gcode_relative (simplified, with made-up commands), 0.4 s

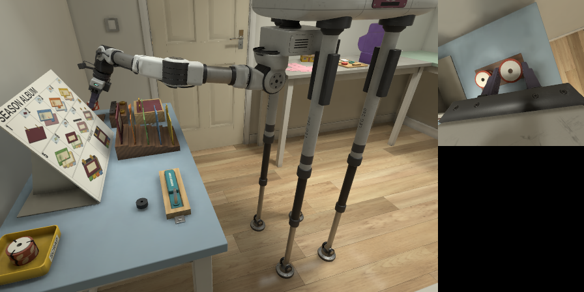R 926 -298 78, 45 -8 -89, -17 -99 1, 45. Base. Camera 732 882 460, -27 -83 -49, -95 31 -1

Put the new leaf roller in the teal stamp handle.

G91 G1 X-24.8 Y43.5 Z74.6 A0.2 B0.3 C3.8 S34.9
